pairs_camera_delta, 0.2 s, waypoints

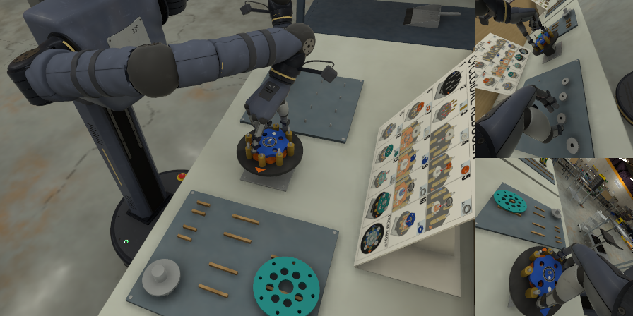R 76 -49 869, 9 67 73, -74 54 -41, 62, tips 16 -5 125, 15 100 125, 6 45 63, -10 43 56, -22 42 50. L 132 -265 1137, 9 68 73, -7 -73 68, 30, tips 15 -25 124, 24 -69 125, 6 -69 125, -10 -40 66, -21 -39 60. Base. Camera 707, -9 -68 -73

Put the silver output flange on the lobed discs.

R: position x=-3 y=-17 z=-17 rotation rx=+0.0 ry=+0.0 rz=+0.0 grip=+2 thumb thumb_x=-1 thumb_y=-2 thumb_z=+0 index index_x=+0 index_y=+0 index_z=+0 middle middle_x=+0 middle_y=+0 middle_z=+6 ring ring_x=+0 ring_y=-2 ring_z=+6 little little_x=+1 little_y=-2 little_z=+5 | L: position x=+0 y=+0 z=+0 rotation rx=+0.0 ry=+0.1 rz=+0.0 grip=+1 thumb thumb_x=+0 thumb_y=+0 thumb_z=+0 index index_x=+0 index_y=+0 index_z=+0 middle middle_x=+0 middle_y=+0 middle_z=+0 ring ring_x=+0 ring_y=+0 ring_z=+0 little little_x=+0 little_y=+0 little_z=+0 | base forward=+0 left=+0 turn_left=+0.0
